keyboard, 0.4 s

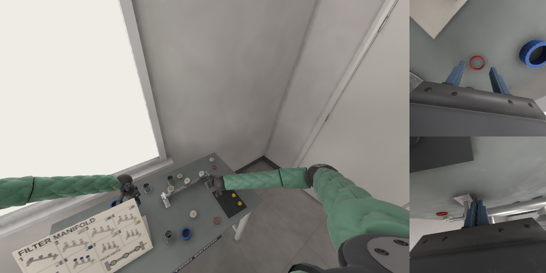R 18 882 641, -40 71 58, -83 -1 -56, 4. L -456 871 475, 0 100 0, -93 0 36, 56. Base. Camera 1710, 0 59 81, 100 0 0

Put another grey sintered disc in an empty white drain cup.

R> d9 r10 s16 k10 e8 j9 x4
